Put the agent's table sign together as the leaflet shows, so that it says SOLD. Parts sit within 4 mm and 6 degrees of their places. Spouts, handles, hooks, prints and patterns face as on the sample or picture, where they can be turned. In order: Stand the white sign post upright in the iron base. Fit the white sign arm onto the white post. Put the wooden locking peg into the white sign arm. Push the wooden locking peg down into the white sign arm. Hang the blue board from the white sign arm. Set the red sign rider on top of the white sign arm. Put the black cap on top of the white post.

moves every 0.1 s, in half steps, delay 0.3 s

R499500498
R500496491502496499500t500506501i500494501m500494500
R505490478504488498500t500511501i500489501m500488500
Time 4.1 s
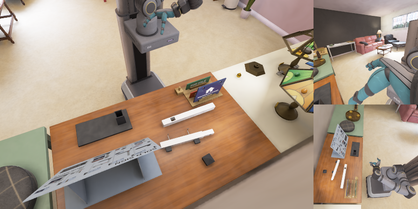C556 R498609430453562437417494555081t513490603i518589604m503590605e541590524

R507480461505476497500t500511501i500487501m500488500
R512474447507466496500t500512500i500489500m500488500
R512472438509460496500t500505500i500498500m500499500
R515472435509456496500t501520499i500489500m500494500
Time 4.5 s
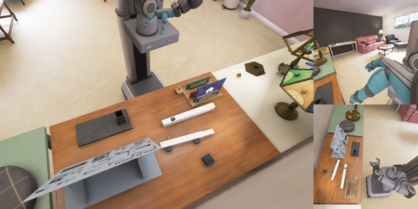C556 R498609428456563436415494552070t513498605i518580606m503581605e540589524

R515472435509456496500t500503500i500497500m500496500
R513476436509454496500t500511499i500493499m500494499
R511480437510454497500t500495500i500502500m500498500
R512482438510454497500t500495500
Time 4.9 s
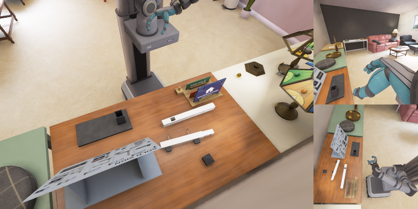C556 R501604417474567431405494530047t513512605i518570606m503574605e538582522

R513484440509454496500i500503500
R512488443509454496500
R510492444509454496500
R509498446509456496500
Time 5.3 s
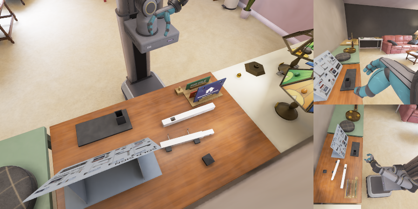C556 R504601407494572431400495503048t513510605i518570606m503570605e532573519

R510502448509456496500
R509506451509454496500
R508512454507454496500
R507518456507454496500
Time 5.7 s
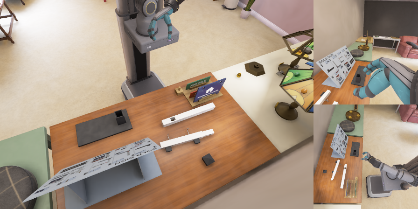C556 R507600397514576437403498476050t513508605i518570605m503570605e524564514

R507526461507454496500
R506532463509454496500
R503540470509456496500
R505548473509454496500
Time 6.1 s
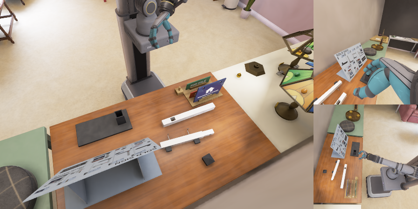C556 R509602390532578447413502450050t513508605i518570605m503570605e513556508

R503558479507454496500
R504566480505454497500
R508574480506454499500
R513578480504454500500
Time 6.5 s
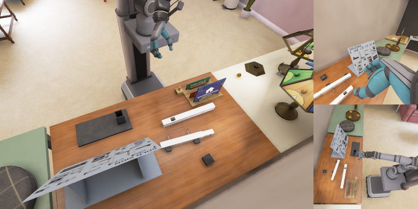C556 R511609385547580462430507429050t513508605i518570605m503570605e498550499

R520582477504454503500
R522584473502454504500
R530586470502454504500
R535590467500454504500
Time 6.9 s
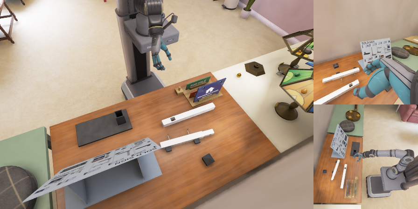C556 R513622383555581479452510413050t513508605i518570605m503570605e485550488

R542592464498454505500
R548596463496454506500
R552598461495456509500
R556600459494456510500
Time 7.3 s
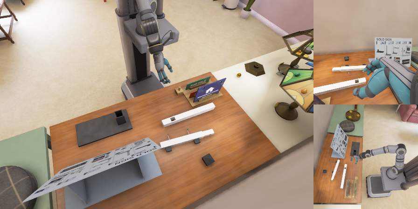C556 R518637378557582496478510403050t513508605i518570605m503570605e472556472

R560602455492456511500
R564604453489456510500
R566602452489458510500
R565596455489462510500
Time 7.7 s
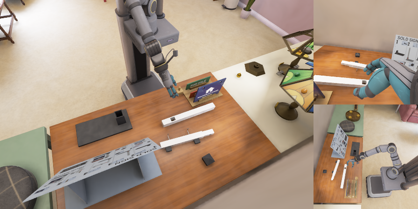C556 R527654372552585508505507400050t513508605i518570605m503570605e467570454

R557582461491468509500
R547564468490476507500
R530540479494484505500
R514520488
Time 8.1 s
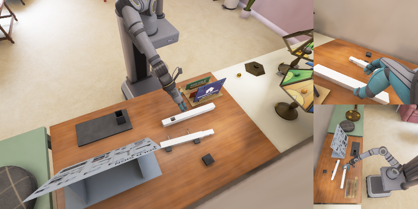C556 R539674363542589516531502405050t513508605i518570605m503570605e471595437

R504506496498498501500
hold
hold
hold
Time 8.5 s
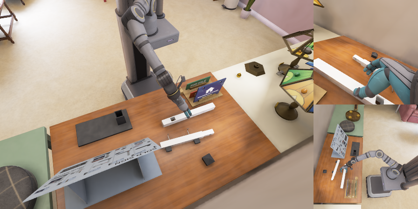C556 R543679360539591516538500408050t513508605i518570605m503570605e474603435

hold
R507518505t500503500i500497500m500497500
R515540508t500511499i500494499
R524562513t500502500i500498500m500498500
R527570514t500510499i500493500m500496499
R525564514t500497500i500501500m500499500
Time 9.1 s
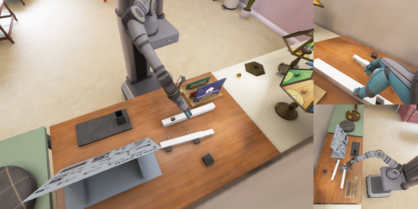C556 R543680360539591516538500407049t513508605i518570605m503570605e474603435

R521552510i500501500
R514532506
hold
hold
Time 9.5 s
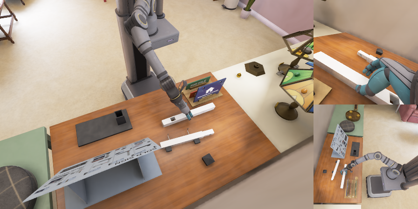C556 R547691363539591516538500407036t513516604i518564605m504566605e478609433

hold
hold
Rt501509500i500491500m500491500
hold
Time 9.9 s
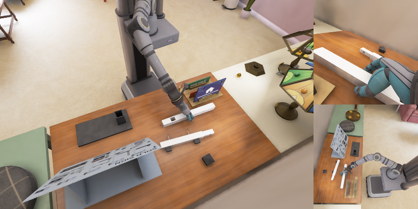C556 R549695363539591516538500407042t513512604i518567605m504567605e480612433

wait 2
Rt500504500i500497500m500497499
Rt500506500i500496500m500496499
Rt500508500i500495500m500495499
Rt501509500
Rt501511499i500495499
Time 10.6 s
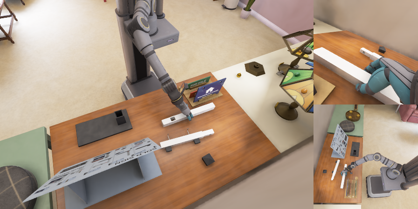C556 R549695363539591516538500407027t514519605i518558606m504559605e480612433

Rt501512497i500495498m500495498
hold
hold
hold
R493476499499500503500
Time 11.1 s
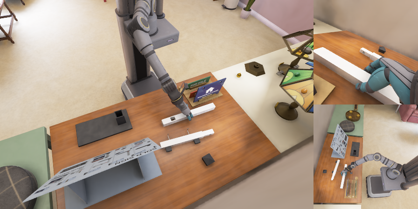C556 R549695363539591516538500407025t514520605i518558606m503558606e480612433

R484454499495500507500
R461430497488502517500
R441420498484504526500
R425420497478506533500
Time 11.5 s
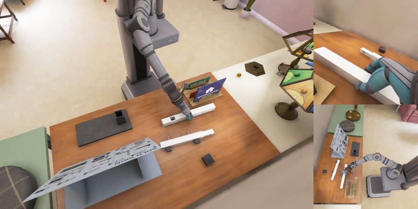C556 R549694363539591516538500408025t514520605i518558605m503558605e480611433

R419426498477506536500
R416434497477508538500
R413438496477508538500
R413438496476508541500
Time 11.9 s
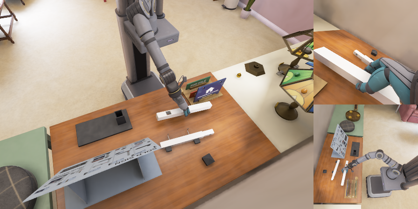C556 R538681363524597505536496407025t514520605i518558605m503558605e482588438

R411438495476506541500
R410436493476506541500
R410434493477506538500
R407432492477508540500
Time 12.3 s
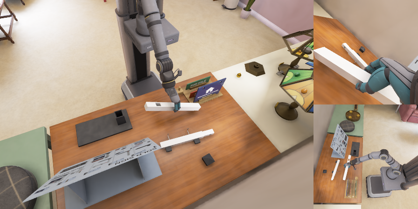C556 R523671362501600491534491406025t514520605i518558605m503558605e494574448

R405430493477508540500
R403426492476508541500
R401426493477508543500
R400424491478508542500
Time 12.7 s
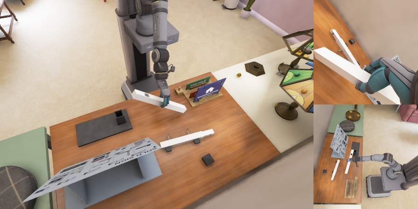C556 R508661361481596479533486407025t515520605i518558605m503558605e503569454

R400426491478508542500e567524523
R399432494478508542500
R400438496478508542500
R402448500478508542500
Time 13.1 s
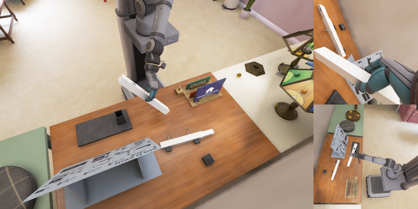C556 R488647359455583467532481407025t515520605i518558605m503558605e516569462

R403458503476506541500
R408476508477506540500
R416490510478506537500
R432502511482504531500
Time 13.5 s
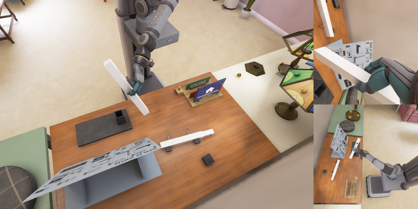C556 R472637359438568461533477408025t515520605i518558605m503558605e524575463

R450508511486502522500
R470508508491502513500
hold
hold
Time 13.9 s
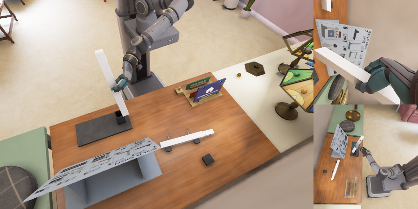C556 R457634360424547456536473410025t515520605i518558605m503558605e533593458

hold
hold
hold
hold
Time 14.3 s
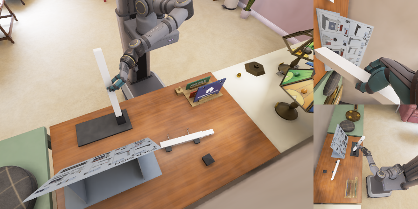C556 R453635361421541455537472411025t515520605i518558605m503558605e534600457

R499510503507500501500
R497520504511500504500
R497524504511500504500
R497522504
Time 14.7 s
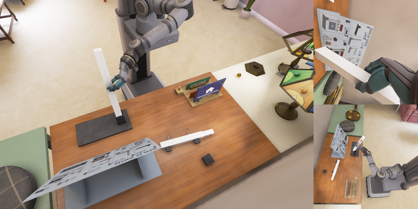C556 R453635361421541455536473411025t515520605i518558605m503558605e534600457

R495514509
R495508513
R495502509505498502500
R500502500512496505500
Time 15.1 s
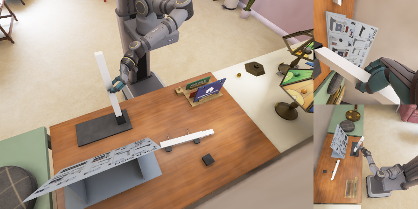C556 R453639362420542457537478410025t515520605i518558605m503558605e534600457

R503502487517496507500
R507502479520498508500
R513502471522498509500
R514502466525500510500
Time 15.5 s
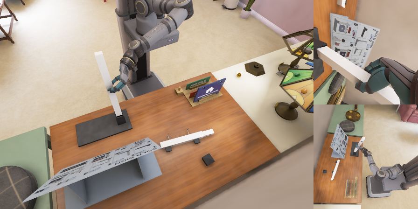C556 R452640363420542458538482409025t516520605i518559605m503558605e534599457

R514506466522500509500
R514508466519502506500
R511512472513502505500
R507514479509502505500
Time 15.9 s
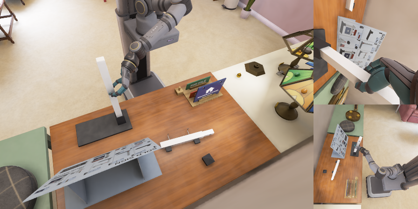C556 R454641357417543464539498408025t516520605i518559605m503557605e529592455

R505510488
R504506494
hold
R500500500
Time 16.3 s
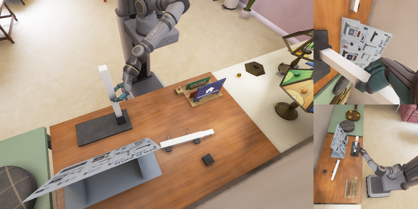C556 R456643353416543467538505408025t516520605i518559605m503558605e526591452

hold
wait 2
R499520498502500499500
R501540497503500501500
R503558496
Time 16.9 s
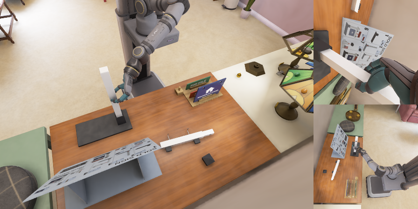C556 R456643353416543467538505408025t516520605i518559605m503558605e526592452

R503560496503500501500
R501550497
R500538500
R500522500
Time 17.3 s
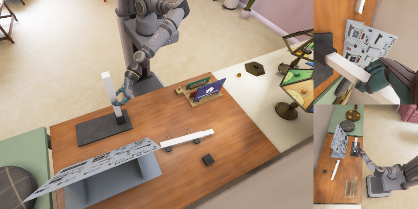C556 R456650353416543468538507408025t516520605i518559605m503558605e527596451

hold
hold
hold
hold
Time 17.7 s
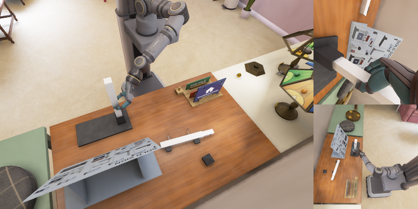C556 R457656353416543468538507408025t515520605i518559605m503558605e528602450

R498502501
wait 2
Rt499500500i500499500m501500500
Rt499500500i500499500m500499500
Rt500499500i500501500m500501500
Rt500499500i500502500m500502500
Rt501499500i500503500m500503500
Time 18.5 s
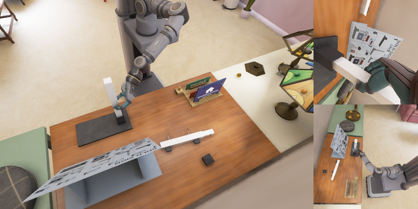C556 R457656353416543468538507408027t514518605i518559605m503558605e528603450

Rt501498500i500503500m500503500
Rt500492500i500508500m500508500
Rt499490499i500509500m500510500
Rt498492499
Rm500504500
hold
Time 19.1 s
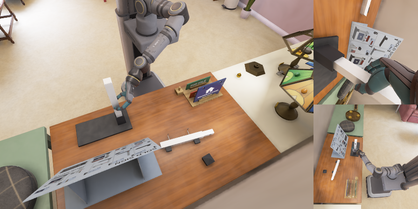C556 R456656353416543468538507408035t515516605i518564606m503563605e528603450

hold
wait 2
R520490508
R545478518
R575466530502500495500
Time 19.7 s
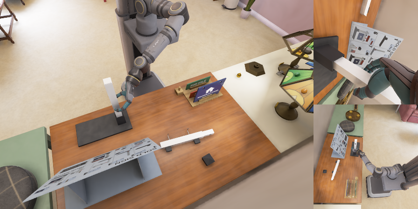C556 R456656353416543468538507408050t513508604i518571605m503571605e528603450

R596464535503502487500
R604472535507504474500
R605482533511506463500
R604486529513506458500
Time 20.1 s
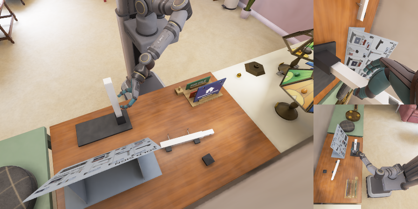C556 R465653356416544468539507408050t513508604i518571605m503571605e531599454

R604486529514506455500
R605482533513504454500
R607476536515502453500
R610472542515502453500
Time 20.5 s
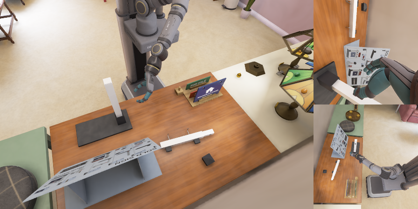C556 R484650362427563474537504407050t513508604i518571605m503571605e530582462

R612468543515502454500
R610468542514502455500
R603468541513500458500
R586474534510500466500
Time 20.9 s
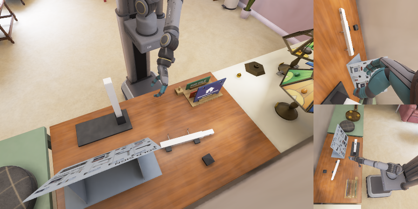C556 R503647369446582481536502407050t513508604i518571605m503571605e520568468

R564480526509500473500
R539488516
R517494507503498492500
hold
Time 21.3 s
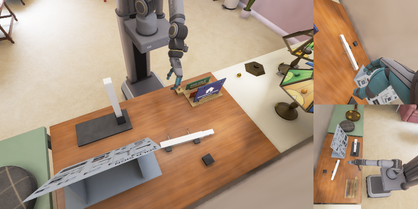C556 R522642376468594487536500407050t513508604i518571605m503571605e511560473

hold
hold
hold
hold
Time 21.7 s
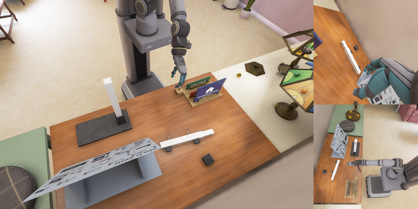C556 R525641377472595488536499407050t513508604i518571605m503571605e510559473

B501497500
B505488500
B511475500
B516462500
B520453500
B523447500
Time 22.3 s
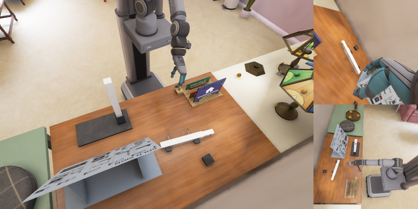C556 R524641376471595488536499407050t513508604i518571605m503571605e509559472

B524445500
B523446500
B521451500
B517460500
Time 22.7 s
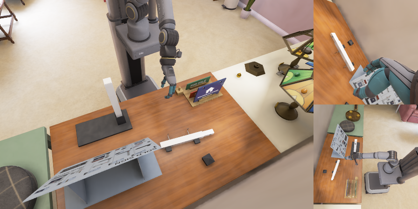C556 R511641359472595488536499407050t513508604i518571605m503571605e496559455

B512471500
B507483500
hold
hold
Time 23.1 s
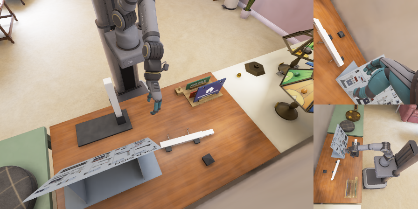C556 R496641340472595489536500407050t513508604i518571605m503571605e482559437

hold
hold
hold
R514510493503500492500
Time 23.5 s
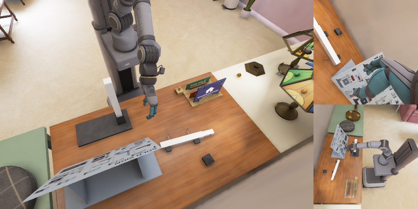C556 R494641337472595488536499407050t513508604i518571605m503571605e479559433

R532520484506502486500
R552536474508504476500
R565548470512504470500
R574560470513504462500
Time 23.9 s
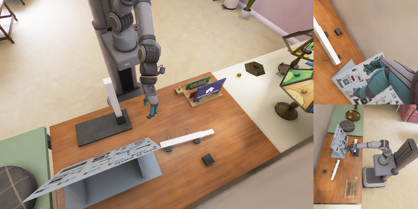C556 R495641337473595489536499407050t513508604i518571605m503571605e479559433

R576566469514504460500
R577572471513504458500
R575576472513504458500
R573580475515504457500
